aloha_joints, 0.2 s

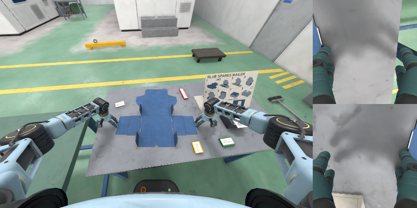R joints 63 44 -95 65 70 -65 -61, 514 -363 25, 0 -19 -98, 0 98 -19, 112, tips 19 -66 131, 19 65 132, -19 66 131, -19 -66 131. L joints 53 43 -77 65 60 -71 -63, 511 362 25, 0 19 -98, -1 98 19, 112, tips 19 66 131, 19 -65 132, -19 -65 132, -19 66 131. Torso joints 810. Base. Head 0 50. Camera 129 0 706, 64 0 -77, 0 -100 0
[0.918, 0.758, -1.350, 1.142, 1.053, -1.243, -1.098, 1.00, 0.019, 0.066, 0.131, 0.019, -0.065, 0.132, -0.019, -0.065, 0.132, -0.019, 0.066, 0.131, 1.094, 0.762, -1.656, 1.132, 1.226, -1.133, -1.059, 1.00, 0.019, -0.066, 0.131, 0.019, 0.065, 0.132, -0.019, 0.066, 0.131, -0.019, -0.066, 0.131, 0.810, 0.000, 0.000, 0.000, 0.001, 0.872]

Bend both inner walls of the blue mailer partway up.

[0.928, 0.769, -1.350, 1.186, 1.046, -1.276, -1.073, 1.00, 0.019, 0.066, 0.131, 0.019, -0.067, 0.131, -0.019, -0.066, 0.131, -0.019, 0.066, 0.131, 1.111, 0.776, -1.653, 1.178, 1.218, -1.160, -1.034, 1.00, 0.019, -0.066, 0.131, 0.019, 0.066, 0.131, -0.019, 0.066, 0.131, -0.019, -0.066, 0.131, 0.810, 0.000, 0.000, 0.000, 0.002, 0.872]
